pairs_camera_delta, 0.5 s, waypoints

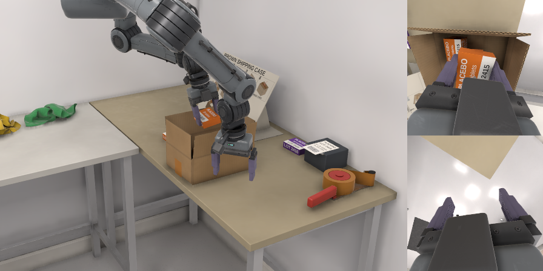R 86 104 1597, 4 85 53, 95 14 -29, 94. L 18 -60 1969, 22 90 38, -91 33 -25, 65. Base. Camera 972, 1 -91 -41

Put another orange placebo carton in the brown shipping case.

R: position x=+0 y=+0 z=-1 | L: position x=-27 y=+131 z=+42 rotation rx=-4.8 ry=-13.1 rz=+5.7 grip=-2 | base forward=+0 left=+0 turn_left=+0.0
